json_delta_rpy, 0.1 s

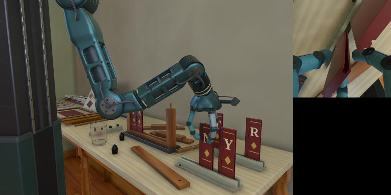R 477 58 144, 4 4 -100, -70 -71 -5, 36, tips 0 -26 153, 23 13 153, -22 13 152. Base. Camera 351 -615 364, -11 99 -13, 99 10 -2

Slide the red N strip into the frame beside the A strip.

{"arm": {"grip": 0.22, "thumb": {"thumb_x": 0.0, "thumb_y": 2.3, "thumb_z": 0.2}, "index": {"index_x": -3.3, "index_y": -1.6, "index_z": 0.0}, "middle": {"middle_x": 1.6, "middle_y": -1.2, "middle_z": 0.1}}}
